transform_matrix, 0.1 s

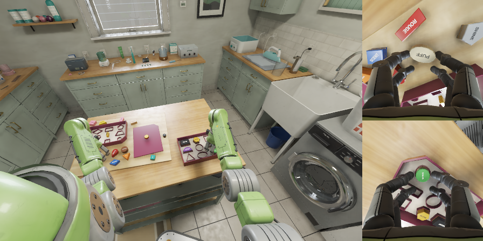R 603 -64 38, -4 -4 -100, -91 41 2, 34, tips 18 -25 147, 18 25 147, -18 23 146, -18 -23 146. L 393 576 32, -1 0 -100, 4 100 0, 49, tips 19 32 146, 18 -33 146, -18 -26 146, -18 26 146. Base. Head 15 45. Camera 113 -11 740, 68 20 -71, 26 -97 -2
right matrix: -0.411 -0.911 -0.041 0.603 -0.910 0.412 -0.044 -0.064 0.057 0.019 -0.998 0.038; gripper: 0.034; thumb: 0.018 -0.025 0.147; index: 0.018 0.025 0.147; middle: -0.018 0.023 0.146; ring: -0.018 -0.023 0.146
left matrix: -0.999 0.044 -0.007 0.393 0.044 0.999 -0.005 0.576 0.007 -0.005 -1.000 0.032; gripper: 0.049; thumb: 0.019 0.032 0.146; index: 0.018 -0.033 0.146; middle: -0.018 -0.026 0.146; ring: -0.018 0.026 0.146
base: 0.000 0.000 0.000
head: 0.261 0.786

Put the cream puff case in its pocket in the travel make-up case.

right matrix: -0.411 -0.911 -0.041 0.603 -0.910 0.412 -0.044 -0.064 0.057 0.019 -0.998 0.047; gripper: 0.035; index: 0.018 0.026 0.147; middle: -0.018 0.025 0.146; ring: -0.018 -0.024 0.146
left matrix: -0.999 0.044 -0.007 0.393 0.044 0.999 -0.005 0.575 0.007 -0.005 -1.000 0.042; gripper: 0.034; thumb: 0.019 0.027 0.145; index: 0.018 -0.026 0.146; middle: -0.018 -0.025 0.146; ring: -0.018 0.025 0.146
